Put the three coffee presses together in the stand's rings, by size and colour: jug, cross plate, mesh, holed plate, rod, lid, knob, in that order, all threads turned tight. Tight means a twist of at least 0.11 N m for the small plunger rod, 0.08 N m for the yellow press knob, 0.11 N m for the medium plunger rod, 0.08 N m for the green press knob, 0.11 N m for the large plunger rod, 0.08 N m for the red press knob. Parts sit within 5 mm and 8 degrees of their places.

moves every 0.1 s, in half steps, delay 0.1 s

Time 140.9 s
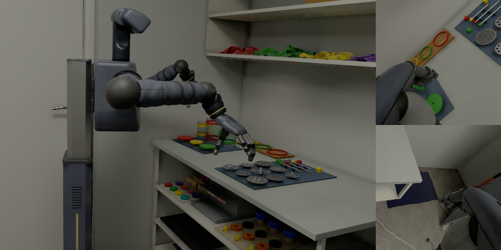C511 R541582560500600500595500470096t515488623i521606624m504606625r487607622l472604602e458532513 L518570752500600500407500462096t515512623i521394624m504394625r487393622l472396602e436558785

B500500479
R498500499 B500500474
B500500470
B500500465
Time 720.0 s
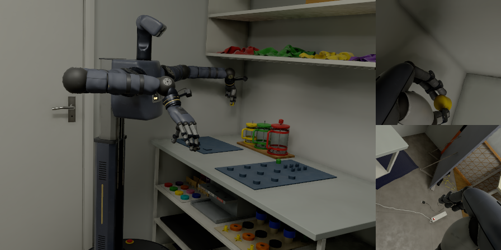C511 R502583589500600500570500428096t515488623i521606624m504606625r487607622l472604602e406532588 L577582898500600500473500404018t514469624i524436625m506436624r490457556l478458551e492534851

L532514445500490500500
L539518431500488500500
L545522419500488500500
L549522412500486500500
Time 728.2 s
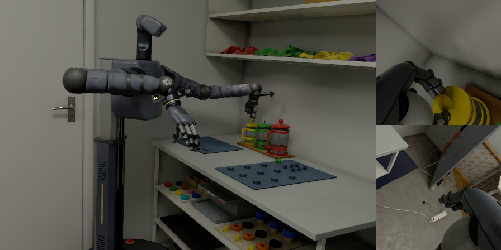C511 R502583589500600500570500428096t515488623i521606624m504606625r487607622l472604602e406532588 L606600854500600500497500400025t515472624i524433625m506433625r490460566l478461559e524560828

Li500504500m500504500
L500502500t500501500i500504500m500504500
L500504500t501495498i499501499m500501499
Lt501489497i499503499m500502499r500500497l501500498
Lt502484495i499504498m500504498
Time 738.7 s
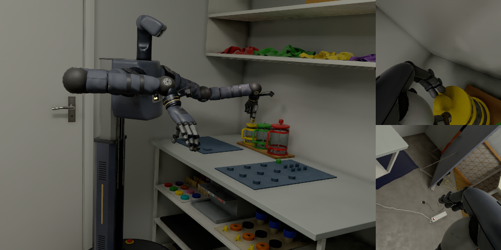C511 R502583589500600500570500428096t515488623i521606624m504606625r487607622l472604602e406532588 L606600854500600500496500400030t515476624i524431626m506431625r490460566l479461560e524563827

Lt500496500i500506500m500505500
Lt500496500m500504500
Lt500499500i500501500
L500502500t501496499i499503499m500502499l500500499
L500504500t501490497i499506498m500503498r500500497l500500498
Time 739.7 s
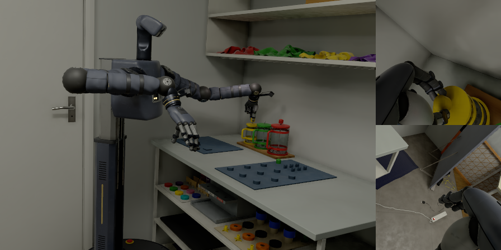C511 R502583589500600500570500428096t515488623i521606624m504606625r487607622l472604602e406532588 L606600854500600500496500400019t514471624i524437625m506437624r491460563l480461557e524563827

L500504500500524500500
L502506500500560500500r499500497l500500498
L500506500500584500500
L500504500498594500500
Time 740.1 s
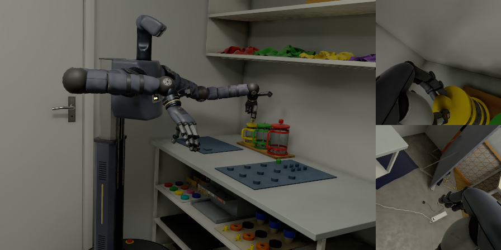C511 R502583589500600500570500428096t515488623i521606624m504606625r487607622l472604602e406532588 L606600854500600500476500403019t515471624i524437625m507437625r491460559l479461554e519563832

L500504500498596500500r500499498l500499499
L500506498500594500500
L500506498500594500500
L500506498498594500500r500498499l500499499
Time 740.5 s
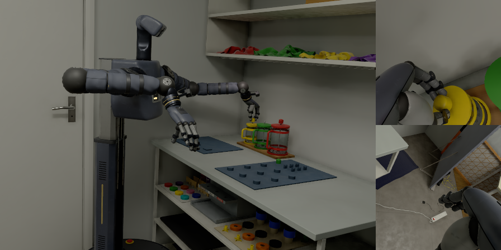C511 R502583589500600500570500428096t515488623i521606624m504606625r487607622l472604602e406532588 L606600854500600500419500441019t515471624i524437626m507437625r490460557l479460552e506557843

L502506501498592500500
L502506501500592498500
L502506501500594498500
L500506502500594500500r499499499l500499499
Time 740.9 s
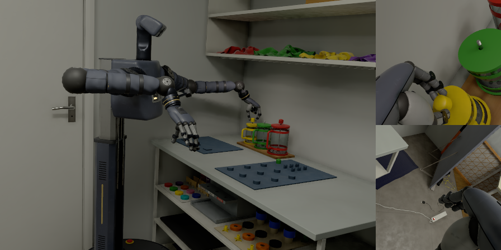C511 R502583589500600500570500428096t515488623i521606624m504606625r487607622l472604602e406532588 L606600854499600500400499506019t515471624i524437625m507437625r490458556l478459551e505556844

L501506498500570498500
L501506496498534499500
L500506498
L500506500500502502500
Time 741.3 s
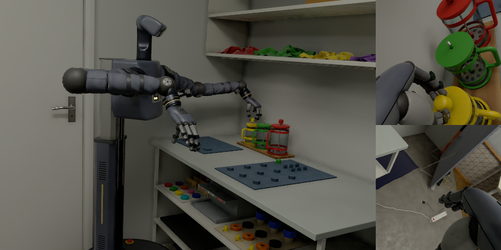C511 R502583589500600500570500428096t515488623i521606624m504606625r487607622l472604602e406532588 L606600854501600500414501552019t515471624i524438625m507437624r490457556l478458550e517557836

hold
hold
Lm499505499
L500502500t501494498i499504499m500502499
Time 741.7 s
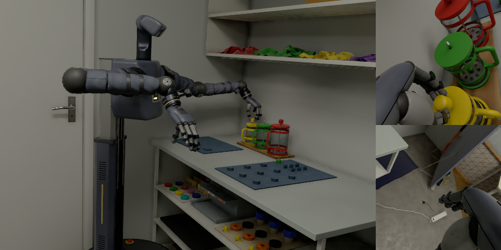C511 R502583589500600500570500428096t515488623i521606624m504606625r487607622l472604602e406532588 L606600854500600500415500553019t515471624i524438625m507437624r490457556l478458550e517557835

L500500500t500501500i500499500m501500500
L500498500t500502500i500498500m501498500
L500498500500494500500t500502500i500497500m500497500
L500498502500464500500t500503500i500496500m500496500e456502531
L499498502502434500500t500504500i500496500m500496500
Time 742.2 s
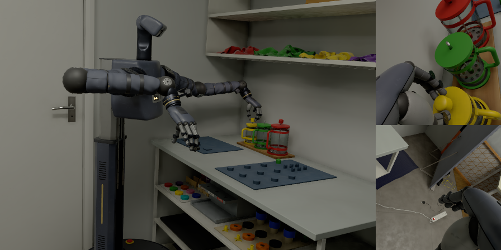C511 R502583589500600500570500428096t515488623i521606624m504606625r487607622l472604602e406532588 L606600854500600500414500551023t515473624i524436626m507435625r490457556l478458550e517557836

L498500499500422500500t500503500
L499498496498420499500t500501500i500497500r500501502l500501501
L501500496500422498500m500499500r500502506l501502505
L503502497500418500500r500501505l501502504e496510499
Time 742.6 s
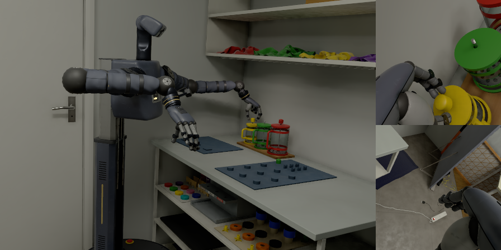C511 R502583590500600500570500428096t515488623i521606624m504606625r487607622l472604602e406532588 L606600854499600500400499500030t514477624i524431626m507432625r490458556l478458551e504554845

L502500500498406500500m499499500r500499505l501501506e516542480
L500500502500398498500r500501504
L500498502500392500500r500501505l500500504
L502500500500388500500l500500502
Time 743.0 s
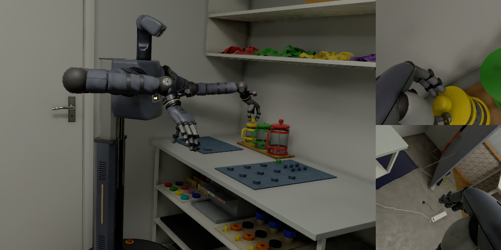C511 R502583589500600500570500428096t515488623i521606624m504606625r487607622l472604602e406531588 L606600854500600500422500437031t515477624i524430626m506431625r490459563l478461557e506559842

L501500498500388500500
L501500496500406502500l501500501
L499500496500448502500
hold
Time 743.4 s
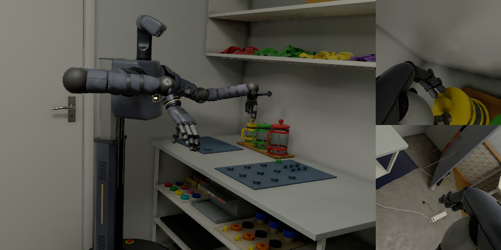C511 R502583589500600500570500428096t515488623i521606624m504606625r487607622l472604602e406532588 L606600854501600500489500401031t515476624i524430626m506430625r490460566l478461559e523565827

hold
hold
hold
L501500498t500498500i500503499m500502500
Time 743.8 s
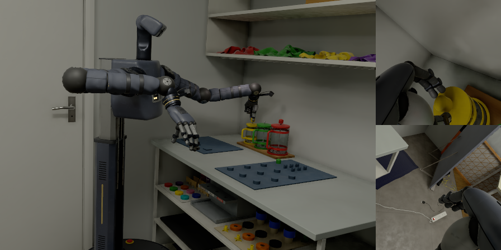C511 R502583590500600500570500428096t515488623i521606624m504606625r487607622l472604602e406531588 L606600854501600500496500400031t515476624i524430626m506430625r490460566l479461560e525565825

Lt500496500i500506499m500504500
Lt500496500i500505500
Lt500496500m500504500
Lt500496500i500503500m500504500
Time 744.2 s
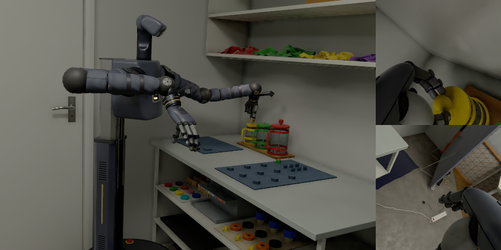C511 R502583589500600500570500428096t515488623i521606624m504606625r487607622l472604602e406531588 L606600854500600500496500400024t515473624i524435625m506434625r490460566l479461560e525565825

Li500503500
Lt500499500i500501500m501500500
L500502500t501494498i499502499m500502499r500500499l500500499
L500504500t501488497i499505499m500505498r500500497l500500497
Lt501487496i499506498m499506497
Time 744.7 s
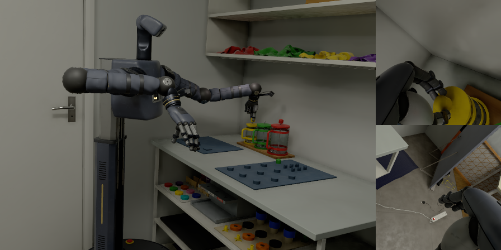C511 R502583589500600500570500428096t515488623i521606624m504606625r487607622l472604602e406531588 L606600854500600500496500400021t515471624i524436625m506435625r490460566l479461560e525565825

L500504500t501487496i499507498m500507497r500500497
Lt501489497m500506498r500500497l501499498
L500504500t501491498i499505499m500505499l501499498
L500506500t501489498r500500497l501499498
Lt501488497i499506498m500506498r500499497l500500498
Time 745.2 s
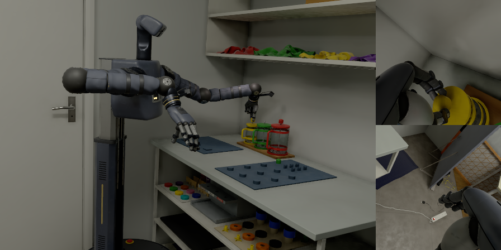C511 R502583589500600500570500428096t515488623i521606624m504606625r487607622l472604602e406531588 L606600854501600500496500400019t515470624i524437625m506436625r490460561l479460555e525565825

Lt501487496i499507498m500507498l500500498
Lr500499497l500500498
L500508500499530502500l500499498
L500508500499568502500r500499498
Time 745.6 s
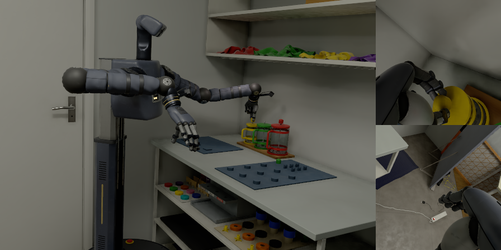C511 R502583589500600500570500428096t515488623i521606624m504606625r487607622l472604602e406531588 L606600854500600500493500400018t515470624i524437625m506436625r490459558l478459553e525565825

L498506500500588500500
L498506500500594500500
L500508500498594500500r500499499l500500499
L500506498498594500500
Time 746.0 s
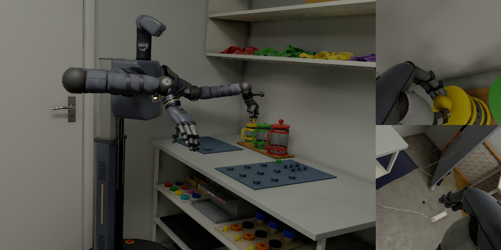C511 R502583589500600500570500428096t515488623i521606624m504606625r487607622l472604602e406532588 L606600854500600500434500424018t515470624i524437625m506436625r490458557l478459552e511564837

L500506498500594500500
L500506500500594500500
L500506502498592500500
L502506501498592500500
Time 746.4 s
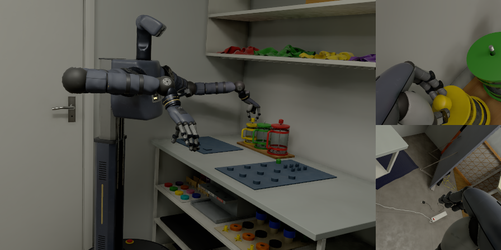C511 R502583589500600500570500428096t515488623i521606624m504606625r487607622l472604602e406531588 L606600854499600500401499484018t515470624i524437625m506436625r490457556l478459551e503558844

L502506501500594500500
L502508500500592498500
L501506498500564498500
hold
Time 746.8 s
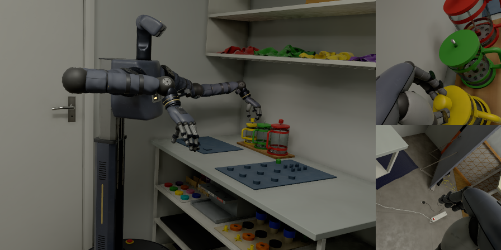C511 R502583589500600500570500428096t515488623i521606624m504606625r487607622l472604602e406531588 L606600854500600500412500547018t515470624i524437625m506437625r490457556l478459551e514560837

L500506500500506500500
hold
hold
L501504498t500489497i499505498m500506497
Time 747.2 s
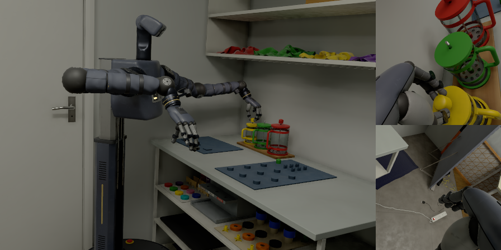C511 R502583589500600500570500428096t515488623i521606624m504606625r487607622l472604602e406531588 L606600854501600500415501552018t515470624i524437625m506437625r490457556l478459551e517559835

L501500498t500495499i500502499m500502499
L500500500t500501500i500499500m500499500
L500500502500494500500t500502500i500498500m500498500
L499500502500466502500t500503500i500497500m500497500
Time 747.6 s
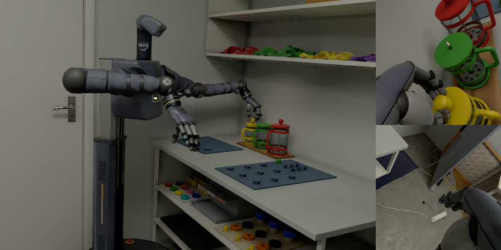C511 R502583589500600500570500428096t515488623i521606624m504606625r487607622l472604602e406532588 L606600854500600500414500552021t515472624i524436625m506435625r490457556l478459551e517559835

L498500500500436502500t500504500i500496500m500496500e435500546
L498500499500422500500
L499500496500418498500t500501500i500497500m500497500r500501502l500501501e454492530
L503500495500418498500t500501500r500503503l501503503e479520505
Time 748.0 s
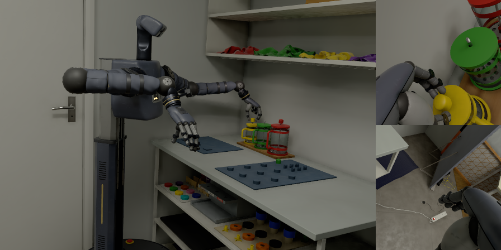C511 R502583590500600500570500428096t515488623i521606624m504606625r487607622l472604602e406532588 L606600854499600501400499507029t515475624i524432625m506431625r490457556l478459551e506558842

L503500497498412499500r500502506l501502505e499542486
L502500501498404500500r500501504
L500500502500398500500r500500503
L500498502500392500500r500500502l500499503
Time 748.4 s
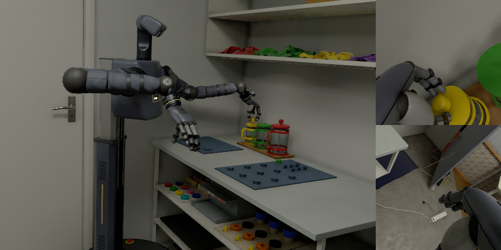C511 R502583589500600500570500428096t515488623i521606624m504606625r487607622l472604602e406532588 L606600854500600500418500443030t515476624i524431625m506430625r490460561l479461556e505564841

L500498500500390500500r500500502l500500504
L501500498500388502500r500500502
L501500496500408502500r500500502
L501498496500452502500r500500502
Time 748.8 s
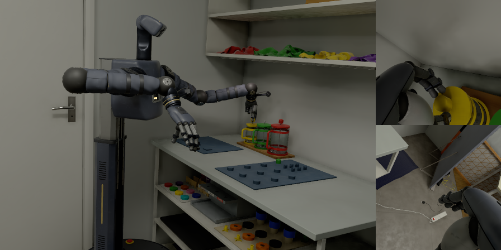C511 R502583589500600500570500428096t515488623i521606624m504606625r487607622l472604602e406532588 L606600854501600500484500401031t515476624i524431625m506430625r490460564l478461559e520569828

L498498499r500500502
hold
hold
hold
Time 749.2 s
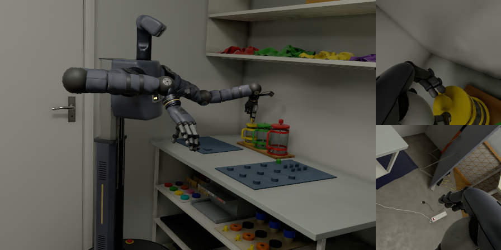C511 R502583589500600500570500428096t515488623i521606624m504606625r487607622l472604602e406532588 L606600854500600500496500400031t515476624i524431625m506430625r490460566l478461560e525568823

Lt500498501i499502501m500503500
Lt500496501i499504501m500505500
Lm500505500
Lt500494500i500506500m500505500
